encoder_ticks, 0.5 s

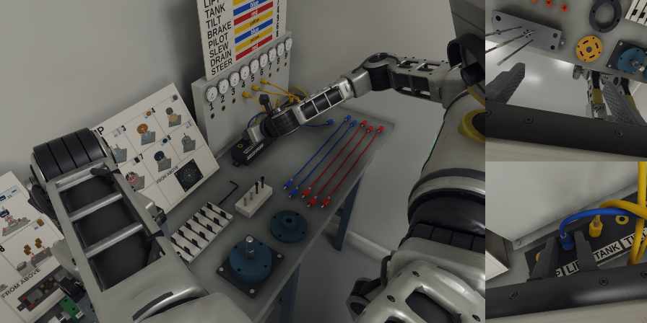R joints 72 35 -98 87 21 -66 -85, 614 -212 75, 73 -24 -64, -31 -95 0, 25. L joints -16 118 21 100 117 -89 19, 387 406 318, 0 0 -100, 0 -100 0, 110. Torso joints 435. Base. Camera 117 502 735, 45 -60 -67, -82 -57 -4
2867,2442,930,3036,2291,1301,1080,25,1868,3390,2292,3186,3379,1039,2262,110,435,0,0,2048

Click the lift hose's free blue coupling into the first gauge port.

2926,2507,967,3257,2383,1138,1072,22,1867,3390,2292,3186,3378,1040,2262,110,435,0,0,2048
